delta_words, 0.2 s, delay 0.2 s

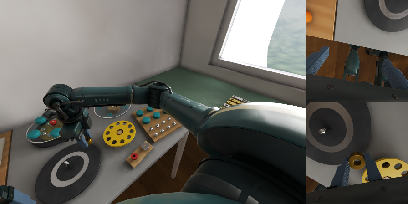R -265 399 268, 0 100 0, -13 0 99, 30. L -297 311 15, 1 100 0, 76 0 65, 110. Base. Head -41 38. Camera 489, 0 61 79, 100 0 0

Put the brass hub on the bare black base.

R left 55 down 5 near 57 cw 13 close 7 L right 0 B500500500
